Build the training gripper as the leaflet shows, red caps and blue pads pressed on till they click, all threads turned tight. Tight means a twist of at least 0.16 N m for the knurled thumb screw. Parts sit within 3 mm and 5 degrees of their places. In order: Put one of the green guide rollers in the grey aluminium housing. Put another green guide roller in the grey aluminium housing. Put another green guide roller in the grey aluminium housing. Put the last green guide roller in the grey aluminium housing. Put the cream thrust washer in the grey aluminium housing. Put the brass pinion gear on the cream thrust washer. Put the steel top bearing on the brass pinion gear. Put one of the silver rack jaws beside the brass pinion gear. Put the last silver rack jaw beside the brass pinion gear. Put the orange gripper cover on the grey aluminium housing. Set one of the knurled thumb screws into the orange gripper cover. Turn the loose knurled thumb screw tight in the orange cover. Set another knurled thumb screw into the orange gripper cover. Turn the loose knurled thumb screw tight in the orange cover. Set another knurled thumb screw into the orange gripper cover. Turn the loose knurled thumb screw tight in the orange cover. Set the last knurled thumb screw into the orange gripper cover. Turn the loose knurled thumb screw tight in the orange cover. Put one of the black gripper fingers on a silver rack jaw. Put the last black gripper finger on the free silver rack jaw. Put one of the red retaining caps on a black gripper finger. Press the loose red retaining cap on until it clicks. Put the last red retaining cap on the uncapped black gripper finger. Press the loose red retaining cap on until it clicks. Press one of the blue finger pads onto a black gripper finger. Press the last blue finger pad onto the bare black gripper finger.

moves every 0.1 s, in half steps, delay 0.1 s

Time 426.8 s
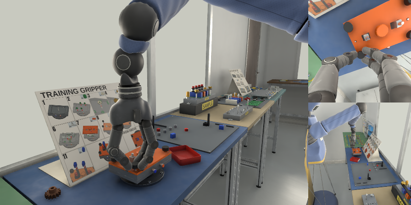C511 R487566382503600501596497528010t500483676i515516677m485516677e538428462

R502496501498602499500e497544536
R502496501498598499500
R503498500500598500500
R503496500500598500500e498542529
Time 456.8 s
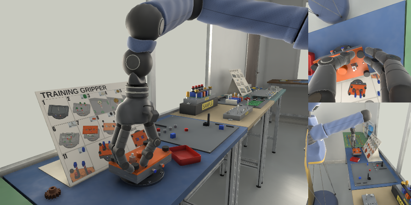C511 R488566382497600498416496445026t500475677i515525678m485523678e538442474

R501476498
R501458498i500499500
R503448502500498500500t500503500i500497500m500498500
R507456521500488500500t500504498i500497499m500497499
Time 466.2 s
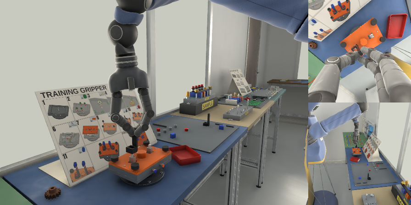C511 R487548395509600505596490525000t500490676i515511679m485506677e545421469

R501498496
hold
R500500497
hold
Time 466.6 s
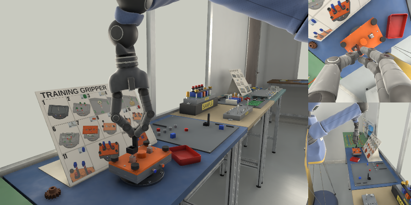C511 R487548395509600505596491525000t500489677i515511679m485505677e545421469

hold
hold
R504502498
R504508498499502502500
R503510500
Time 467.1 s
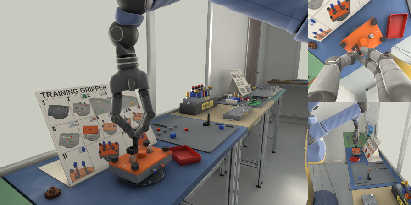C511 R487549395508600504597491525000t500489677i515511679m485505677e545422470

R501510498
R501510498
R501510496
R501510496
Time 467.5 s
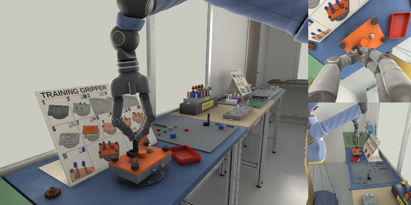C511 R487551395508600504597491524000t500489677i515511679m485505677e544424471

R501512498
R501512498
R501510498
R501506498
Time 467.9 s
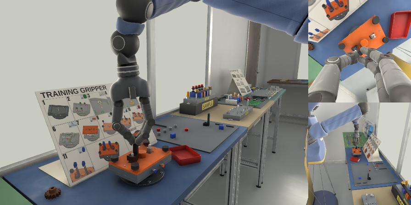C511 R487554395508600504597491524000t500489677i515511679m485505677e543426471

hold
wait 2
Rt500503499i500496498
Rt500501500i500499500
Rt500498500i500502500m500502500
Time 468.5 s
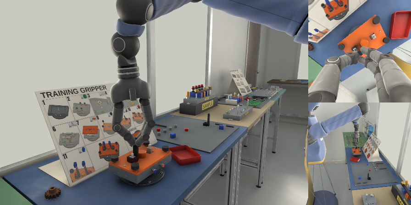C511 R487555396508600504597491524000t500489677i515511679m485505677e543426471

Rt500497500i500503500m500503500
Rt500496499i500504499m500505500
Rt500492500i500507500m500509501
Rt500493500i500506500m500510501
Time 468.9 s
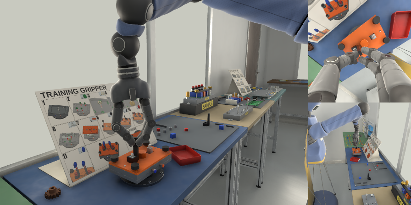C511 R487555396508600504597491524003t500486677i515514679m485509677e543426471

Rt500495500i500504500
Ri500501499
hold
R500492497m500501501
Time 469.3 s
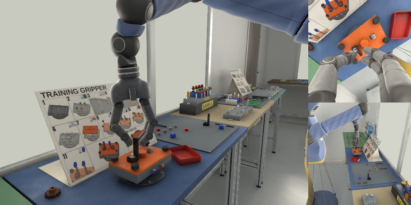C511 R487555396508600504597491524016t500480677i515519678m485517678e543426471

R500484497
R501468498
R502452497
R508450506t500498500i500502500m500502500
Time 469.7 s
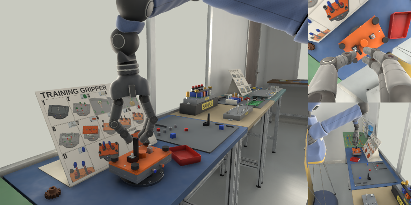C511 R487550396508600504597491524017t500480677i515519678m485518678e545422471

R518466522e525476520
R530484546500502500500
R545498565500504500500
R554506580500504500500
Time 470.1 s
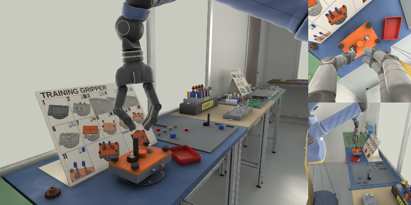C511 R492544403507600504597492523020t500478677i515520678m485520678e553418480

R558508585500504500500
R558508585e562502573
R558508585501504498500e566502571
R559508584e568506573
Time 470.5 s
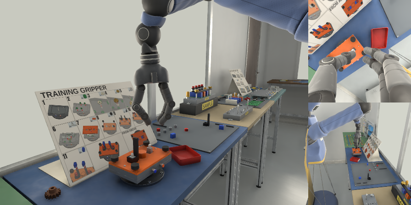C511 R504546422507600503597492521020t500478677i515520678m485520678e567419497

R558508585500504500500e572508571
R558510588500504500500e577508570
R560508586e578510566
R558508585501504498500e579510561
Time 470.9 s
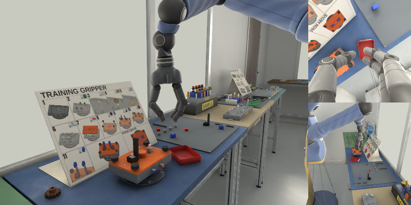C511 R517549441507600502598493518020t500478677i515520678m485520678e584420512

R556508584e582512558
R558508585501504498500e586516556
R558508585500504500500e590516554
R559508584500504500500e590516550
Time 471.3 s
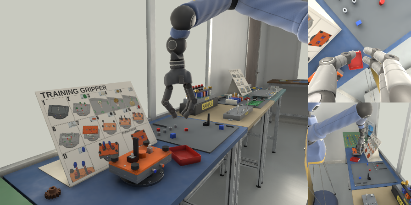C511 R530551461507600502599493516020t500478677i515521678m485520678e603423525

R558508585e591518545
R558508585503504500500e592522541
R560508586e595524538
R558508585500504500500e596524533
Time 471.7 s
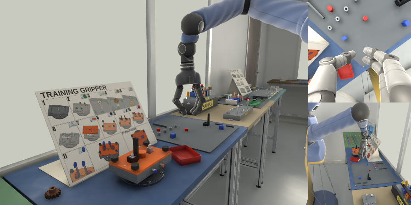C511 R543553480506600502599493513020t500478677i515521678m485520678e624427534

R558508585500504500500
R558506585
R560508586503504500500e592528521
R558508585e589526516
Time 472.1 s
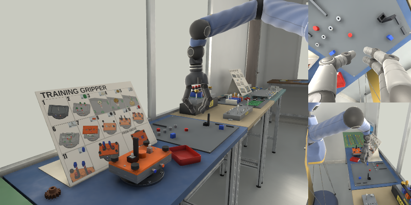C511 R555556499506600500599494511020t500478677i515521678m485520678e646433540

R556508584501504498500e587528514
R553506582e581530512
R549506574503504500500e572530508
R543506561e562524505
